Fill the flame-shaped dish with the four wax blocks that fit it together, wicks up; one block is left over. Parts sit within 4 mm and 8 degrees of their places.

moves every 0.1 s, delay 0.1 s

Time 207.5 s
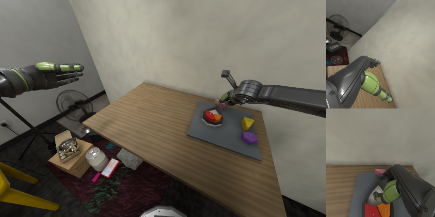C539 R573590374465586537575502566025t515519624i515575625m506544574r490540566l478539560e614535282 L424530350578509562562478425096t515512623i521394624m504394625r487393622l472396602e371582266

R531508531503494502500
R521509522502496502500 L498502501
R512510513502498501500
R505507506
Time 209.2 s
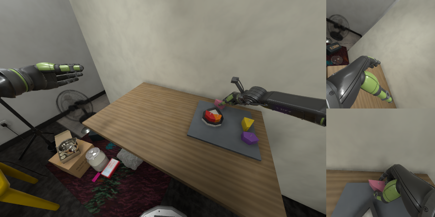C539 R588602390457582538568501574019t516522624i515570626m506544575r490540566l478539560e613543286 L424530350578509562562478425096t515512623i521394624m504394625r487393622l472396602e371583266

Rt500504500i500494500
Rt500501500i500499500
R500501501t500504499i501495498m500500499l500500499
R500500501t500509498i501491497m500500497r500500497l501501498
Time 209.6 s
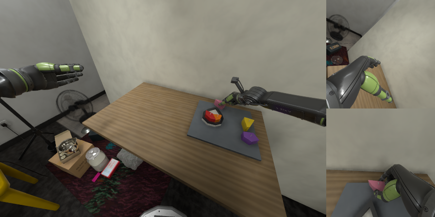C539 R588602391457582538568501574015t516525625i515566626m506544575r490540566l478539560e613543286 L424530350578509562562478425096t515512623i521394624m504394625r487393622l472396602e371583266

R499492501t501513497i502487496l501500497
R499483501m500500497l501501497
R498477500500502500500t501513497i501487497m500500497r500500497
R495476498500506500500t501513497m500500497l501500498
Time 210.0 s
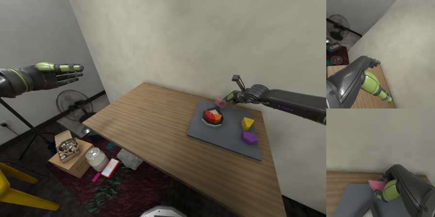C539 R589598390457582538568501574013t515526624i516564625m506544572r490540563l479539557e613542285 L424530350578509562562478425096t515512623i521394624m504394625r487393622l472396602e371583266

R491479496500511500500i501487496m500500497r500500497l500500498
R489486494499515500500t501514497i502487496m500500497r500500497l500500498
R488491493500517500500m500500497l500500498
R487494493500519500500t502515496m500500497r500501497l500501498
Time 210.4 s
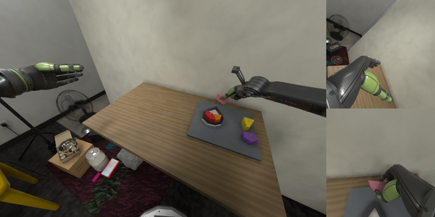C539 R586590389462582543576501565013t515526624i515564625m507544568r490540561l479540555e613538284 L424530350578509562562478425096t515512623i521394624m504394625r487393622l472396602e371583266

R487497492500519500500m500500497l500501498e495491503
R487499493500519500500e493490504
R487500493500519500500t501514496m500501498r499501498l500501499
R486501493499519500500
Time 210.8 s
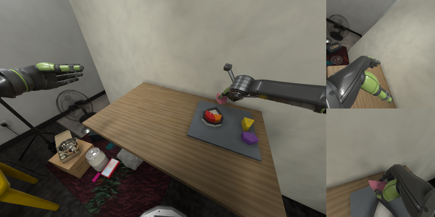C539 R582587385475582552591501541013t515526624i515564625m507544565r491541558l479541552e608534289 L424530350578509562562478425096t515512623i521394624m504394625r487393622l472396602e371583266

R486501493499518501500
R487501493500518500500
R487501493500519500500
R486501493500519500500
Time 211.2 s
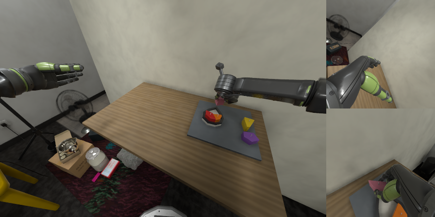C539 R577587381493582557599501511013t515526624i515564625m507545563r490542556l478541551e600532296 L424530350578509562562478425096t515512623i521394624m504394625r487393622l472396602e371582266

R486501494500519500500
R487502494499519500500
R487502494499518500500
R486502494500518500500
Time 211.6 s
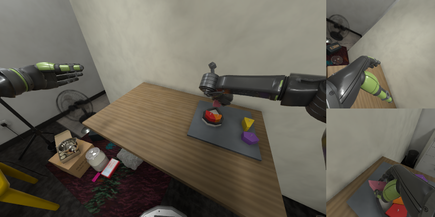C539 R572587377510582557598501481013t515526624i515564625m507545563r490542556l478541551e589532303 L424530350578509562562478425096t515512623i521394624m504394625r487393622l472396602e371582266

R487502494500519500500e484497507
R487503494500519500500e481493506
R488503495500517500500e483494505
R489504497500514500500e488496503
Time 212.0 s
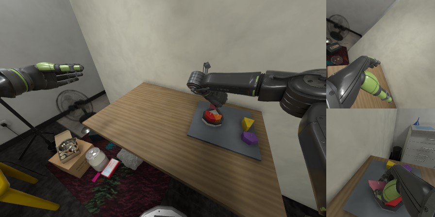C539 R568588374524582553591501458013t515526624i515564625m507545563r490542556l478541551e578532308 L424530350578509562562478425096t515512623i521394624m504394625r487393622l472396602e371583266

R492506498500510501500e494496501
R495507499500507500500e499497499
Re504497498
R499502502499501500500
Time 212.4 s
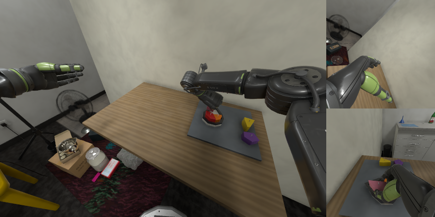C539 R565590371534582547580501440013t515526624i515564625m507545563r490542556l478541551e571532311 L424530350578509562562478425096t515512623i521394624m504394625r487393622l472396602e371582266

R499501502
hold
hold
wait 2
R499501503
